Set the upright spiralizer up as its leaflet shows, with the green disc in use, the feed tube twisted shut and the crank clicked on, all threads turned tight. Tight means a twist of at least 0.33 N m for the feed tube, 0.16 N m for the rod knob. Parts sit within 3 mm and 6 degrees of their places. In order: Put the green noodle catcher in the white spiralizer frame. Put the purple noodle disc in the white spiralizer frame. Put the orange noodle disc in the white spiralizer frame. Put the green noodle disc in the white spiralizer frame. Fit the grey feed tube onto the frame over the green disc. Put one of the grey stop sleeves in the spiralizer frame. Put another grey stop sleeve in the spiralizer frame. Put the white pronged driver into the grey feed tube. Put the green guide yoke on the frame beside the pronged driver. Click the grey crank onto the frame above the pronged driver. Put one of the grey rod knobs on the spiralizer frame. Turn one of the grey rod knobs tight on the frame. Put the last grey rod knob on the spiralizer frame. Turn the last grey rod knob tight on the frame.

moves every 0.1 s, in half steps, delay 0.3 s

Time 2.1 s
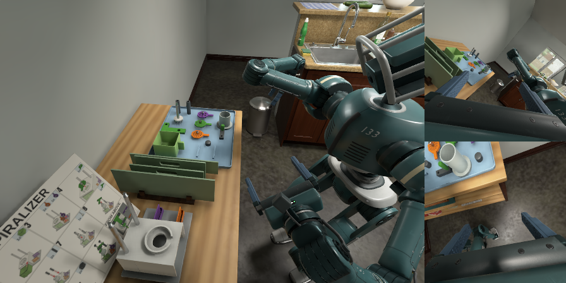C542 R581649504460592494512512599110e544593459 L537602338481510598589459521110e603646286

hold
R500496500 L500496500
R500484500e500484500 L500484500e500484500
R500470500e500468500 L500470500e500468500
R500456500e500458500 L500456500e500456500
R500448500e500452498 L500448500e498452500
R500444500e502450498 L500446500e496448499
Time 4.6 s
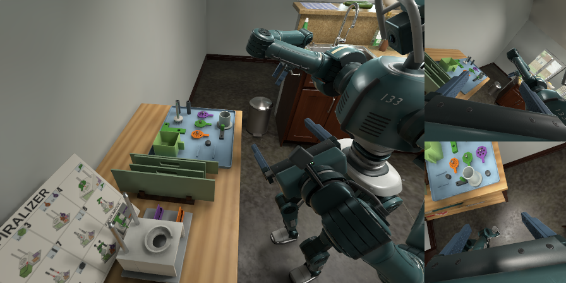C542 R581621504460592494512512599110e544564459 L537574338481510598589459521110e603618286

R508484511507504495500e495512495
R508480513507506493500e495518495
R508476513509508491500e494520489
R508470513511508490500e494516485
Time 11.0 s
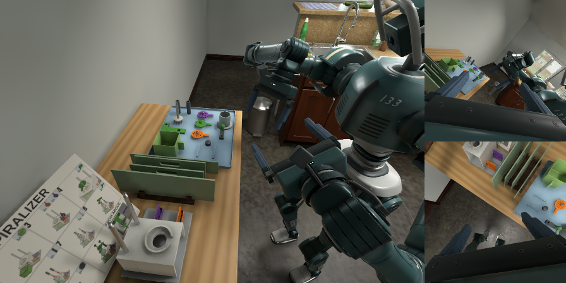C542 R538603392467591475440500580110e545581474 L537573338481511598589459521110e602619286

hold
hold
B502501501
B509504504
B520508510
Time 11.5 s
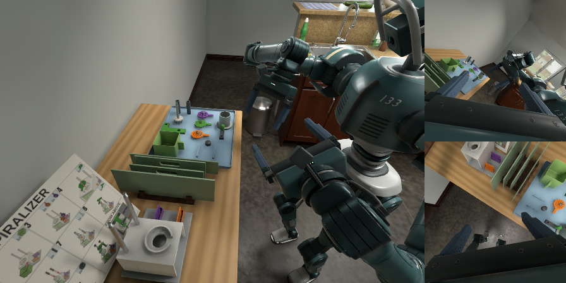C542 R538603392466591475441500581110e545581474 L537573338481511598589459521110e602619286

B532513517
B543518522
B551522525
B556525528
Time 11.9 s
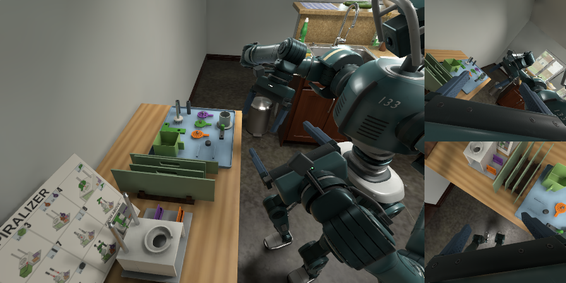C542 R532603384466591474439500579110e536581466 L533573331479511597588459524110e599619280

B559526530
B559526531
B557525530
B552523527
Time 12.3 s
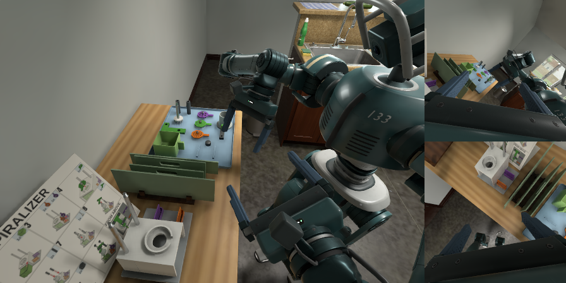C542 R514603359469591472433500574110e512581441 L519573305471511595586459531110e589619261

B546519523
B537515519
B526511513
B513506507
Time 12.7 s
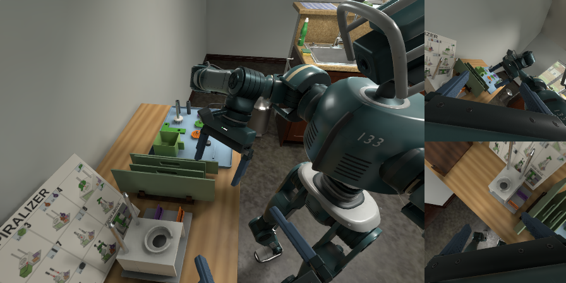C542 R498603332471591470427500568110e489581414 L507574279463510592583458538110e581619241

hold
hold
hold
hold
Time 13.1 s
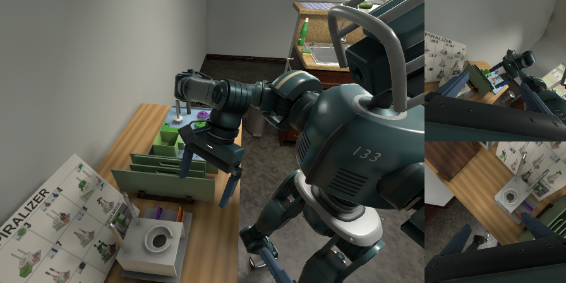C542 R494603323472591469425500566110e483581405 L504574271461510591582458540110e579619234

hold
hold
hold
E492501
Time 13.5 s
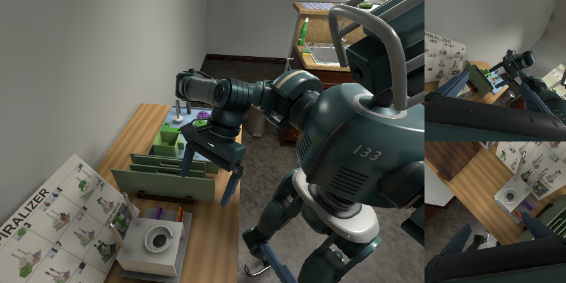C542 R494603324472591469425500566110e483581405 L504573271461510591582459540110e579619235

E470505
E444509
E430511
E438509
hold
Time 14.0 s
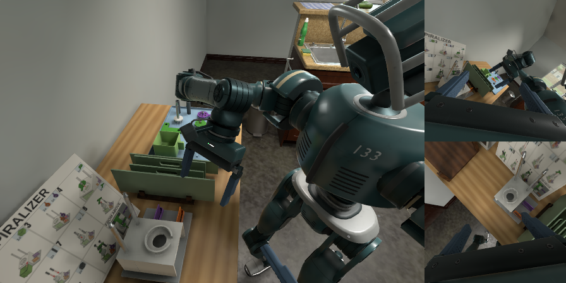C542 R494603324472591469425500566110e483581405 L504573271461510591582459540110e579619235

hold
hold
hold
hold
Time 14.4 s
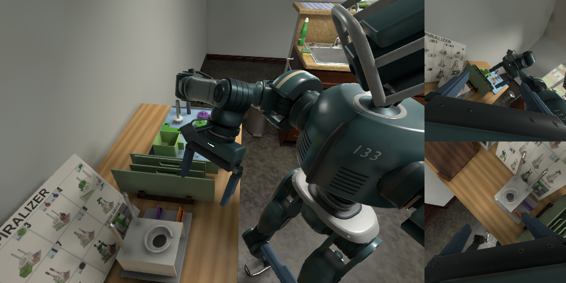C542 R494603324472591469425500566110e483581405 L504573271461511591582459540110e579619235

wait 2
R492508518500504500460
R483518539501510498460
R468532565501516498460
R457542586501522498460
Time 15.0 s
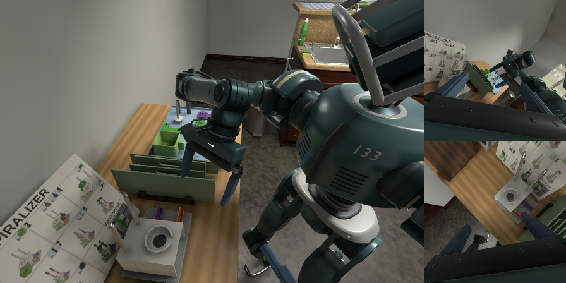C542 R493603325472591469426500567107e483581407 L504573271461510591582459540110e579619235

R451548602501526496460
R448550609503528495460
R449552611503530497464
R449550613501530498500
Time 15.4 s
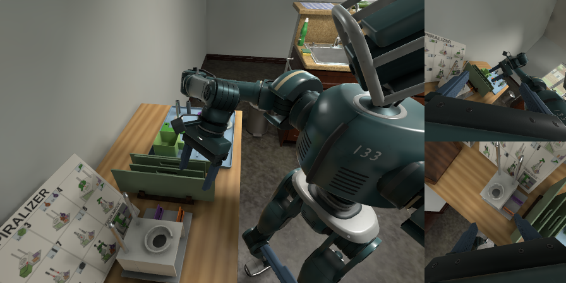C542 R485612343470592474437501577071e487587426 L504573271461510591582459540110e579619235

R454546616501530498500
R461540620501532498500
R468536623502534500500
R473532626502534500500
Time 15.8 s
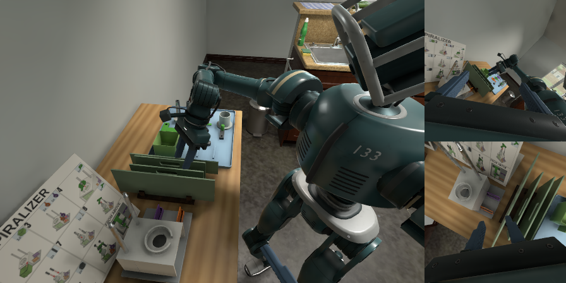C542 R475622367467593482455501589035e501590449 L504573271461510591582459540110e579619235

R479528628502534500500
R484530629500536502500
R493540625500536502500e597468543
R501552617500532502500e590474532
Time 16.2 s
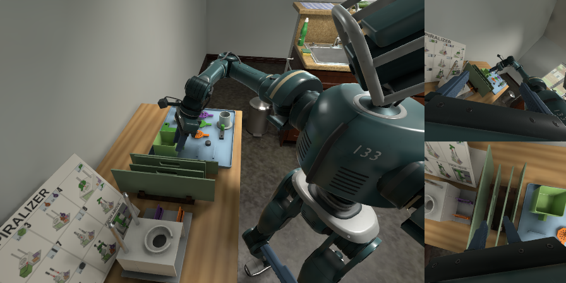C542 R469630395464593492479500598035e522585466 L504573271461510591582459540110e579619235

R510566600501528504500
R516576585501524504500
R517574564499520502500
R516562548499514502500
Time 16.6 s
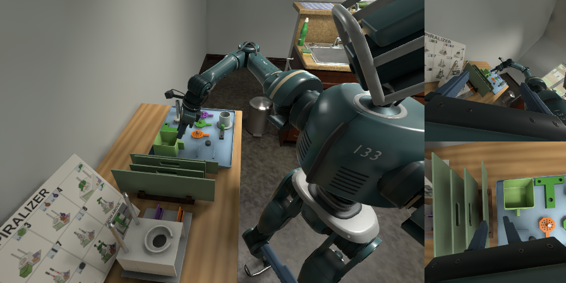C542 R469641420461592501502500600035e541578473 L504573271461510591582459540110e579619235

R512544532500510500500
R509528520500506500500
R504514509
hold
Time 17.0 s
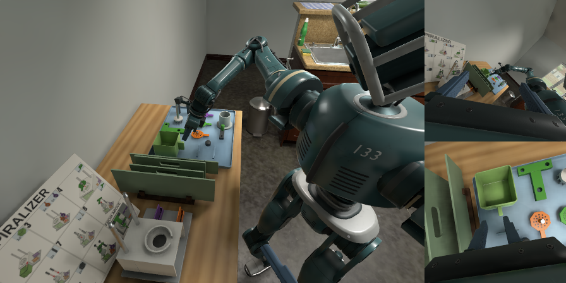C542 R473654431460592505513501599035e547575474 L504573271461511591582459540110e579619235

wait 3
R500500500
hold
hold
R494512501
R486526503
R479540505
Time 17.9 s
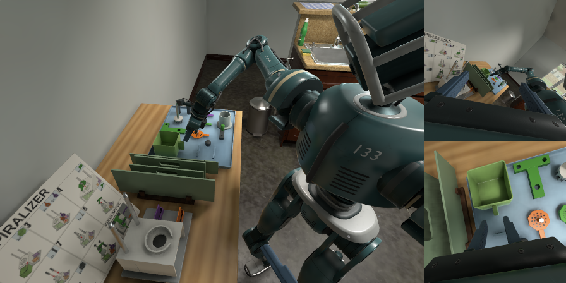C542 R474656432460592505514500599035e547575474 L504573271461511591582459540110e579619235

R475546506
R477546506502502500500
R480540503
R486530501
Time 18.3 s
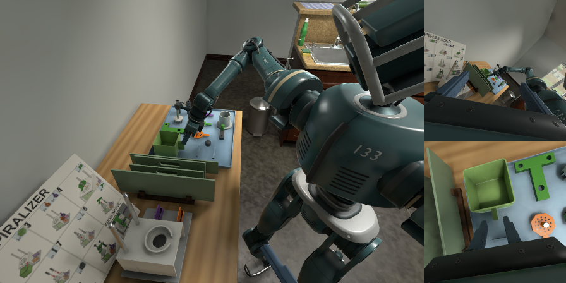C542 R470663433460592505514500599035e541577473 L504573271461511591582459540110e579619235

R490520502
R496510501
hold
R500500500
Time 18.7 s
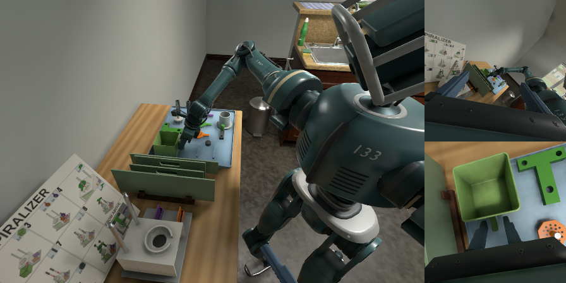C542 R466670434461592507515499599035e536580472 L504573271461511591582459540110e579619235

R500500500500500500466
hold
hold
hold
hold
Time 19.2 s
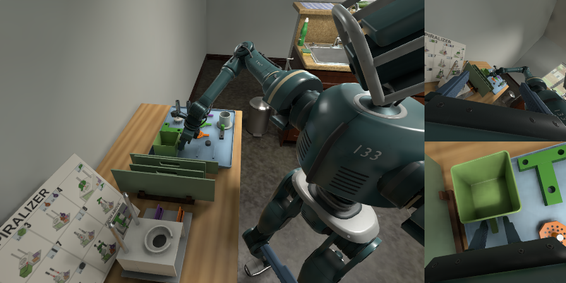C542 R466670434461592507515499599025e536580472 L504573271461511591582459540110e579619235

hold
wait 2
R500480500
R502456500
R504430493e533492509
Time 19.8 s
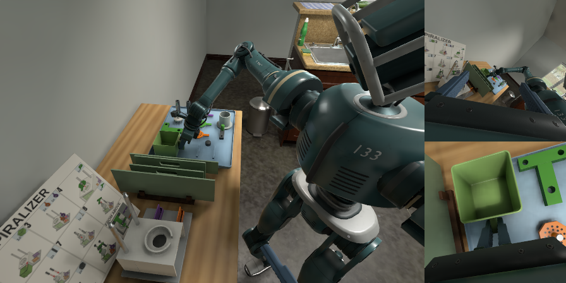C542 R466670434461592507515499599011e535580472 L504573271461510591582459540110e579619235

R509412479500498502500
R519400458
R527398440
R531404423
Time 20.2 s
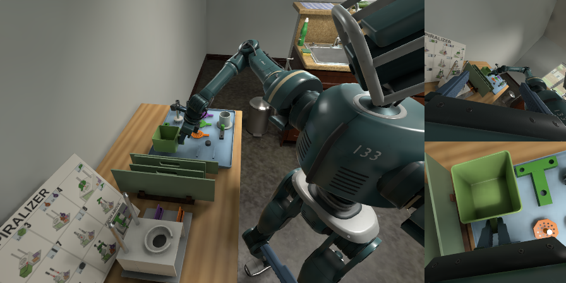C542 R467657432460592506515500599011e542578473 L504574271461511591582459540110e579619235

R530412411
R525428399
R521442390
R520456380
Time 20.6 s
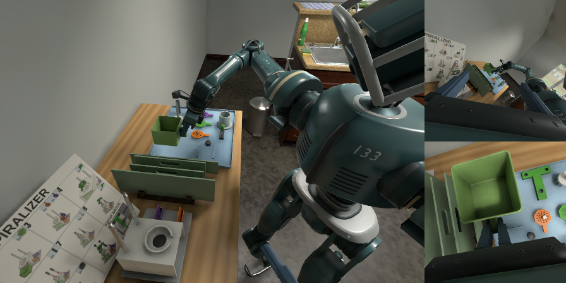C542 R473636416460591506515500599011e539579473 L504573271461510591582459540110e579619235

R523466375
R532476377e368528394
R541482379e380516377
R556488384500498500500e397490371
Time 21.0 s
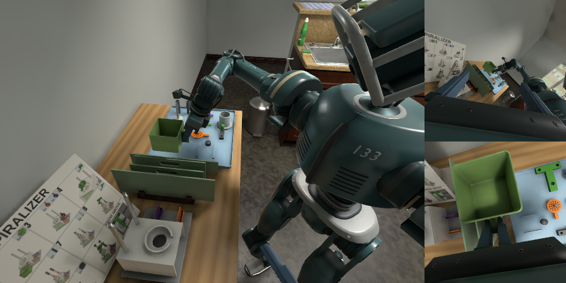C542 R477626391460591506515500599011e513588460 L504573271461511591582459540110e579619235

R568494389501498498500e414464366 Le498504500
R575498393e434438362
R578506397e454422359
R578516397e475416352
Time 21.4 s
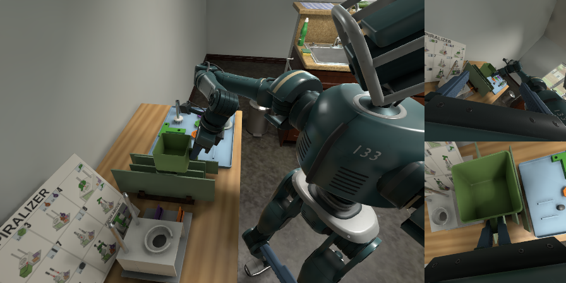C542 R490623363460591507514499599011e491586433 L504573271461511591582459540110e579619235

R576528395500500498500e494416347
R565544396e507446350
R552560399e512496361
R535580405e509540385
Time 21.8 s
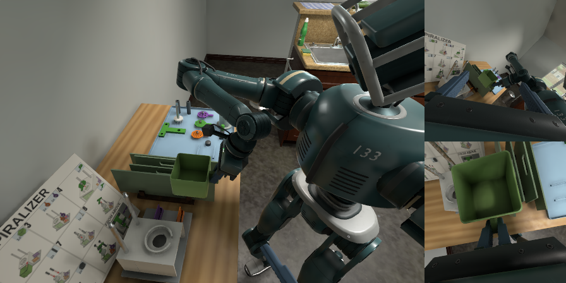C542 R504626343460591507515499599011e485569401 L504573271461511591582459540110e579619235

R520594413e513558402
R506600424497500497500e513562427
R497596435
R488584451e510562465
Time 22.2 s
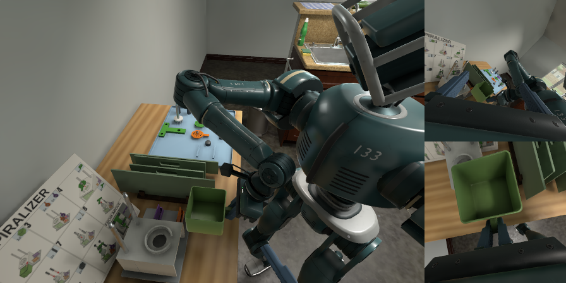C542 R512642324459591507515499599011e487573375 L504574271461511591582459540110e579619235

R486568466e504558483
R484548483
R485532495
R492516500
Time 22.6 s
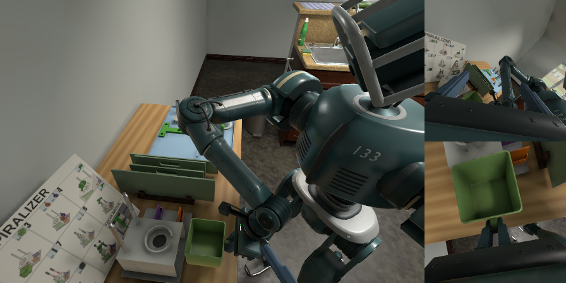C542 R510660313460591507515499599011e490585366 L504574271461511591582459540110e579619235

R498506499
hold
hold
hold
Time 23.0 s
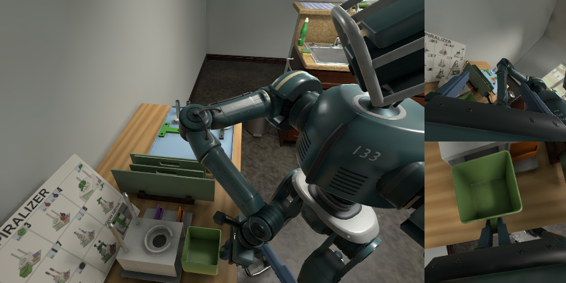C542 R508664312460591506514500599011e489588367 L504573271461510591582459540110e579619235

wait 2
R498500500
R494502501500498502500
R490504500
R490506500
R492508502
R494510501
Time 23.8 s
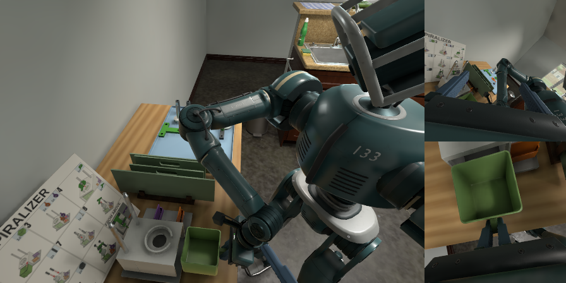C542 R507665313460591506513500599011e489588367 L504573271461510591582459540110e579619235

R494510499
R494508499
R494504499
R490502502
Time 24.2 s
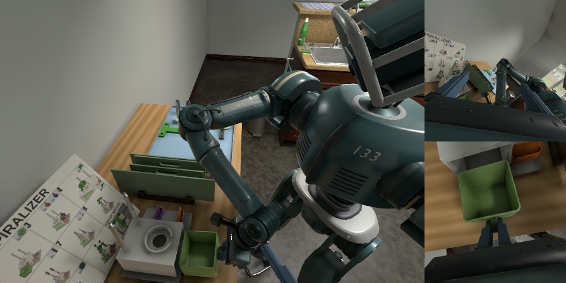C542 R505666313459591506513500599011e489589368 L504573271461511591582459540110e579619235

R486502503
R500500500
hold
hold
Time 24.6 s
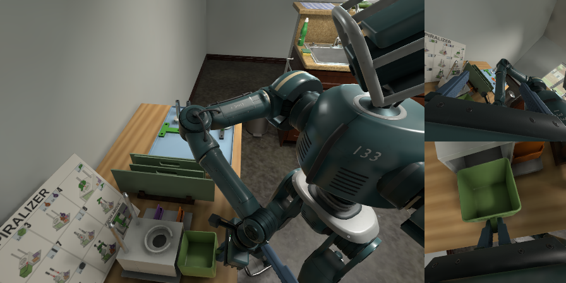C542 R505667313460591505513500599011e489590368 L505573271461510591582459540110e579619235

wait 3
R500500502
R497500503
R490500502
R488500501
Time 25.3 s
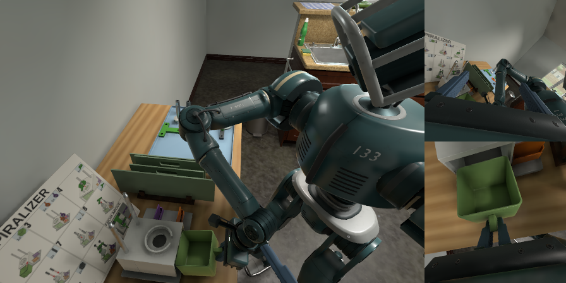C542 R505667313459591506513500599011e489590368 L504573271461511591582459540110e579619235

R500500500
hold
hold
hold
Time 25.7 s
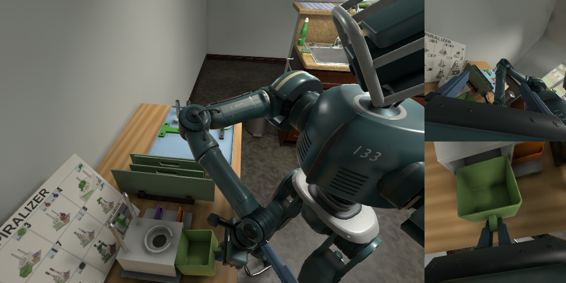C542 R504667313460591506513500599011e489590369 L505573271461510591582459540110e579619235

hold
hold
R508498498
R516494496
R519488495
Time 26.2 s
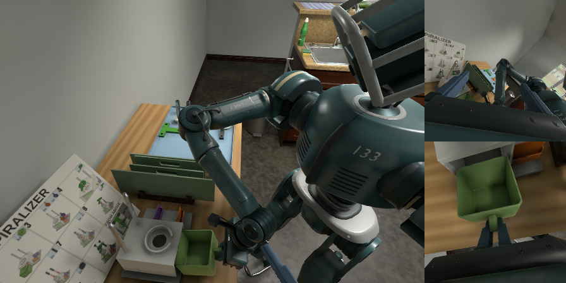C542 R504667313459591506513500599011e489590368 L504573271461511591582459540110e579619235

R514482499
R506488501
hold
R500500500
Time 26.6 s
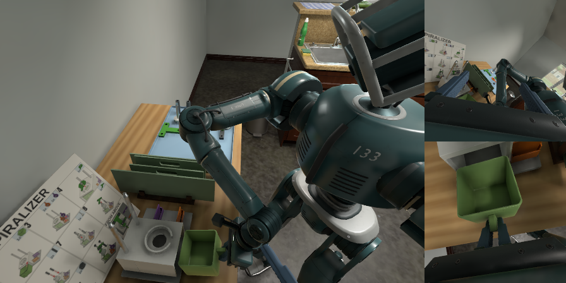C542 R508665312459591506513500599011e489589367 L504573271461510591582459540110e579619235

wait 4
R504480501
R514458505500502500500
R523430509500506500500
R532410515500508500500
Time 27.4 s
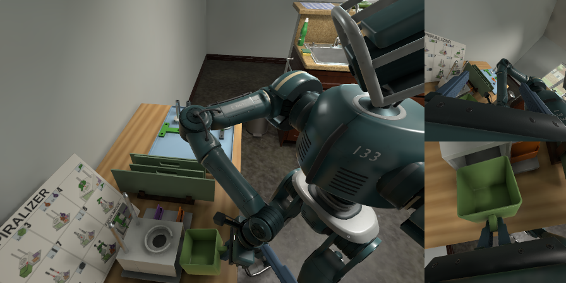C542 R508663312459591506513500599011e489588367 L504573271461511591582459540110e579619235

R550400519500510500500
R560404527500514500500e517434484
R534432549502524501500e508430506
R492464570502530501500e492438545
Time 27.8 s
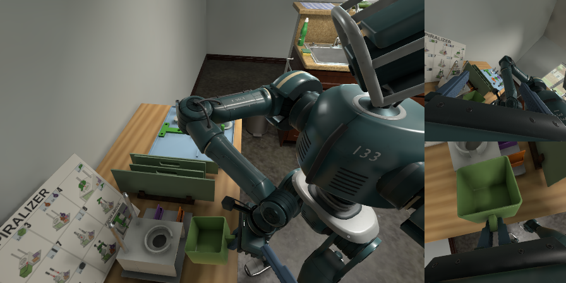C542 R516645315460592507519501598011e490580367 L504573271461510591582459540110e579619235

R439488572502528500500e480454581
R401500561502522500500e473478601
R389502545500516500500e477494600
R395498534500512500500
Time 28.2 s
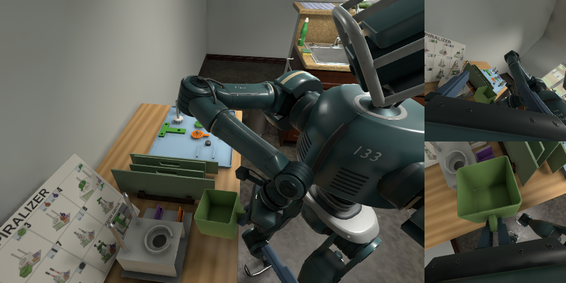C542 R515636327462591514536501593011e489567375 L504573271461510591582459540110e579619235

R410496526500508502500
R427496520500504502500
R447496513500502502500
R467498508500502502500
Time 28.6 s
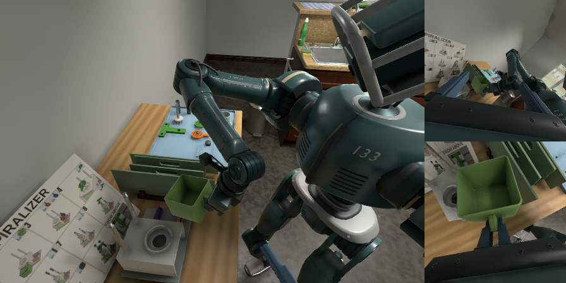C542 R493636336464592518545500589011e485567393 L504573271461511591582459540110e579619235

R484500504
hold
hold
hold
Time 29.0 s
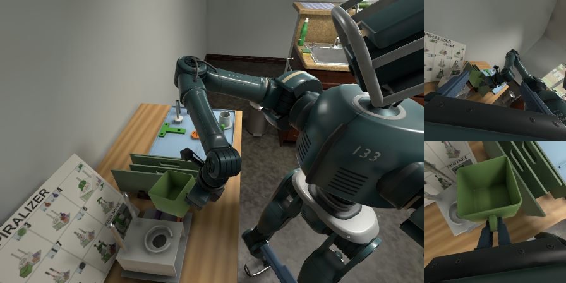C542 R485635338464591519546500589011e485567397 L504573271461511591582459540110e579619235

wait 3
R517500492500498500500
R538502480500494500500
R566502466500490500500
R588500454500486500500
R599498441500480500500
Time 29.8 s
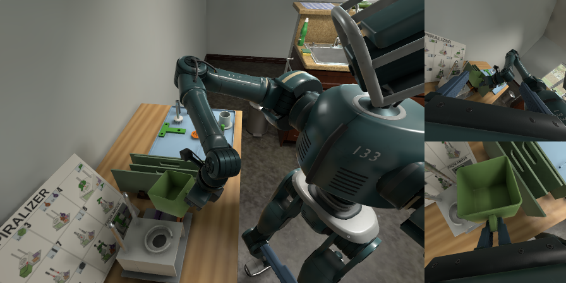C542 R489635336463591518545500590011e485567394 L504573271461511591582459540110e579619235

R597504433502474500500
R575534428502472500500e526514403
R545566430500472500500e524532418
R510588448498480500500e511550450
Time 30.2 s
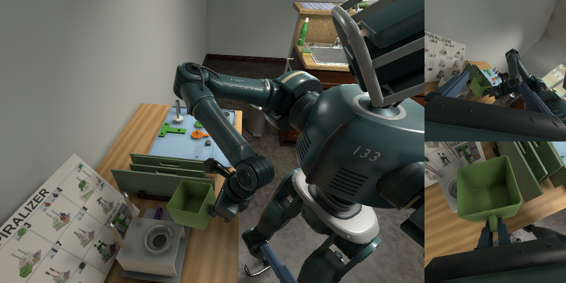C542 R506635326461591514534500594011e489567376 L504573271461511591582459540110e579619235

R485596471498488500500e501554477
R472586488498494500500e495546495
R472568494500496500500e496536499
R477548497500498500500
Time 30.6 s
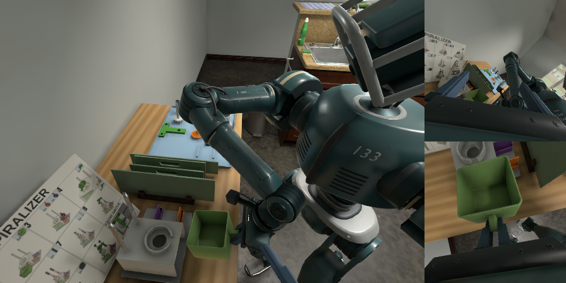C542 R512652312459591507517499599011e492576363 L504574271461511591582459540110e579619235

R482530500
R490514502
hold
R500500500
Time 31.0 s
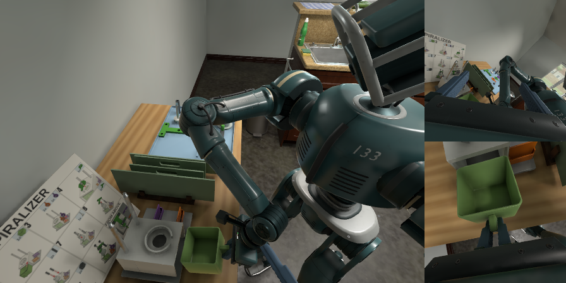C542 R508664312459591507515499599011e491582364 L504573271461510591582459540110e579619235

hold
hold
hold
hold
R498502500499500506500
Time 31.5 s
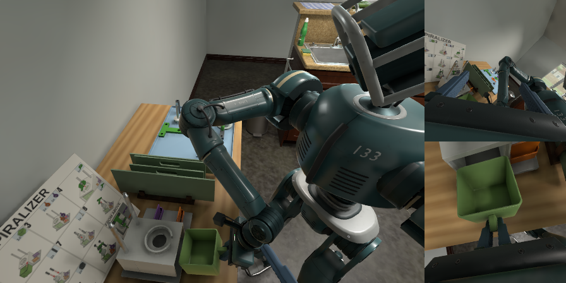C542 R507664312459591507515499599011e491582364 L504573271461511591582459540110e579619235

R498506500501498512500
R500510500502498518500
R500512502503498522500
R499512502503498522500
R498512500503500520500
R498510500501500514500
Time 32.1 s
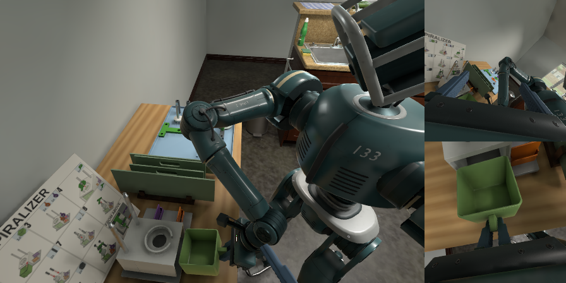C542 R507666312450586507514500599011e494583359 L504573271461511591582459540110e579619235

R500506500500500510500
hold
hold
hold
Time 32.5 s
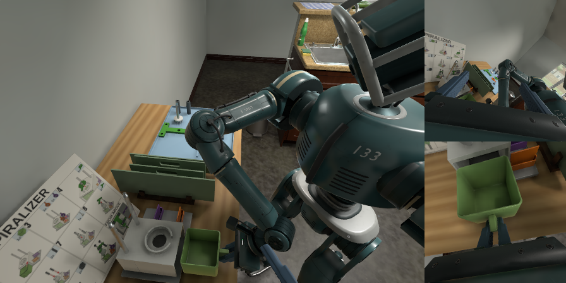C542 R507668312440579508513500599011e497585354 L504573271461510591582459540110e579619235

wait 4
R496500501500500502500
R492502502
R490504502500498502500
R490504502
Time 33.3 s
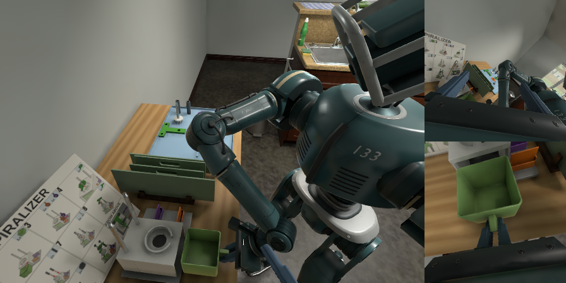C542 R507668312439578508513500599011e497585354 L504573271461510591582459540110e579619235

R490504502
R490504500
R492504500
R490502500
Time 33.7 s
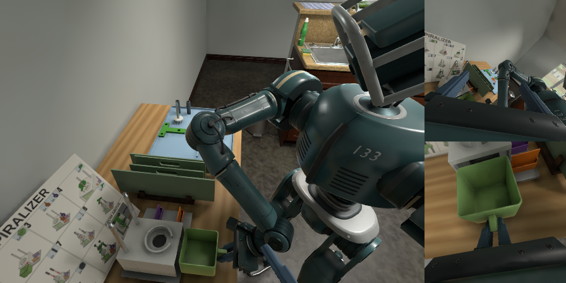C542 R505669313438578508512500599011e496585355 L504573271461511591582459540110e579619235

R488500503
R488498503
R490498500
R488500501
